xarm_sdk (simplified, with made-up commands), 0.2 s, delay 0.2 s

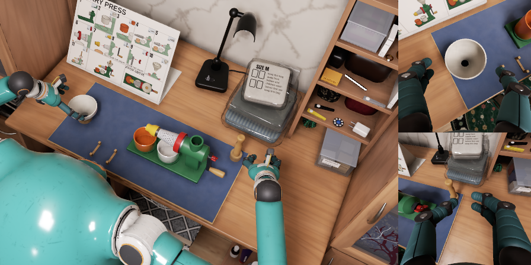R 487 -394 215, 74 28 -61, 35 -94 0, 24, tips 0 -21 146, 12 20 146, -12 20 147. L 419 273 123, 49 -28 -83, -49 -87 0, 119, tips 0 69 146, 12 -68 147, -12 -68 147. Base. Camera -270 -451 1442, 51 18 -84, 45 -89 8
right.set_servo_cartesian([487.1, -393.6, 215.4, -179.6, -52.5, 20.0])
right.set_gripper_position(161)
right.move_thumb(0.0, -20.8, 145.7)
right.move_index(11.5, 20.2, 146.4)
right.move_middle(-11.5, 20.0, 146.6)
left.set_servo_cartesian([418.9, 273.1, 122.9, -180.0, -34.2, -29.5])
left.set_gripper_position(805)
left.move_thumb(0.0, 68.7, 145.7)
left.move_index(11.5, -68.1, 146.9)
left.move_middle(-11.5, -67.6, 146.8)
base.move(0.0, 0.0, 0.0)

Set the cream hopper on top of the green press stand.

right.move_thumb(0.0, -20.8, 145.8)
right.move_index(11.5, 20.2, 146.3)
right.move_middle(-11.5, 20.4, 146.8)
left.set_servo_cartesian([434.5, 265.3, 96.9, -180.0, -34.2, -30.0])
left.set_gripper_position(807)
left.move_thumb(0.0, 69.4, 145.6)
left.move_index(11.5, -68.3, 146.8)
left.move_middle(-11.5, -68.0, 146.7)
